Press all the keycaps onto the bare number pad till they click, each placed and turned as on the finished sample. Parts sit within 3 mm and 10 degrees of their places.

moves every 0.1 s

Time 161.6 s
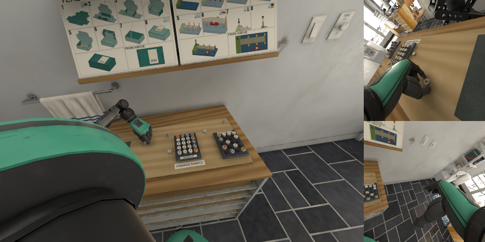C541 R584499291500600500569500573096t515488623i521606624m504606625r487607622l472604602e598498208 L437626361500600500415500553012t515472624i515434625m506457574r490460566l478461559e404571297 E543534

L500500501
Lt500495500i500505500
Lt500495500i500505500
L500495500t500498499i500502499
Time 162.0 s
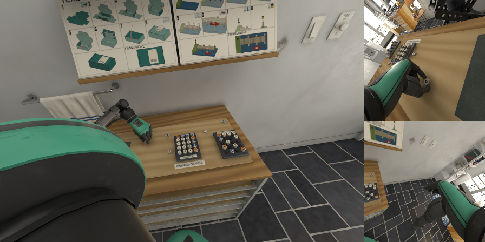C541 R584499291500600500569500573096t515488623i521606624m504606625r487607622l472604602e598498208 L437626361500600500415500553006t515468625i515437626m506457574r490460566l478461559e404571297 E543534

L501489500t501494498i501506498m500500499r500500499l501500499
L504487500t501490496i502510496m500500497r500500497l501500497
L511489499500498500500t501491497i501508497
L526486497500493500500t500495499i500505499m500500497r500500497l501500497
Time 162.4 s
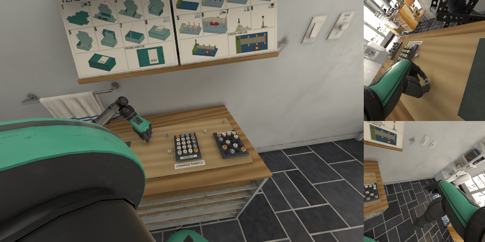C541 R584499291500600500569500573096t515488623i521606624m504606625r487607622l472604602e599498208 L439622361500600500415500552005t515467624i516438625m506457572r490460563l479461557e404571297 E543534

L544481495500489500500t500496499i500503499m500500497r500500497l500500498e501504497
L562480493500485500500m500500497l500499498
L574483492500482499500i501505499m500500497r500499498
L580489491500481499500t501494499i501506499m500500497r500499498l500499499
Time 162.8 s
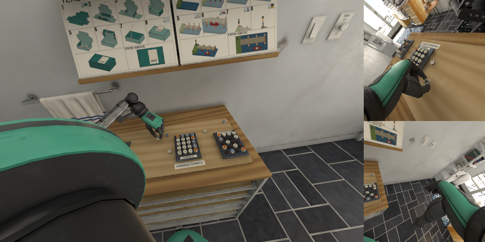C541 R584499291500600500569500573096t515488623i521606624m504606625r487607622l472604602e599498208 L461615359499600500406499535005t515467624i515438625m506457568r490460561l479460554e406573296 E543534

L582494491500480499500t501493498i501507498r500499498l500499498
L582498491500480499500t501492498i501508498m500500497r500499498
L582499491500480498500t501491497i501509497r500499498l500499498
L582500492501480498500t501490497m500499498r500499498
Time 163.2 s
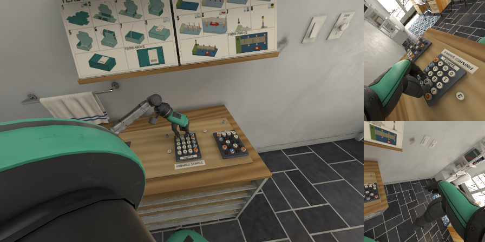C541 R584499291500600500569500573096t515488623i521606624m504606625r487607622l472604602e599498208 L494613355499600499400499509005t515467624i515438625m507456565r490458558l478459552e412576303 E543534

L582500492501480498500i502510497m500499498l500499499
L582500492501479499500r499499498e547521519
L582501492500479499500e558526514
L582502492501480498500e566526509
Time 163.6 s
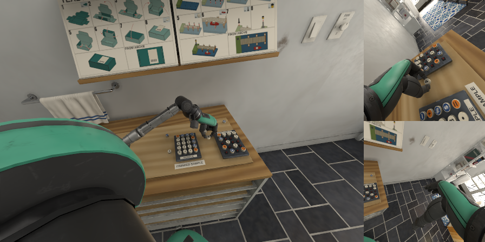C541 R584499291500600500569500573096t515488623i521606624m504606625r487607622l472604602e599498208 L526614352499600499402499481005t515467624i516438625m507455563r490457556l478458551e431583311 E543534

L580503493501481499500
L570504493501483499500
L558504494501486499500
L537503496501491499500
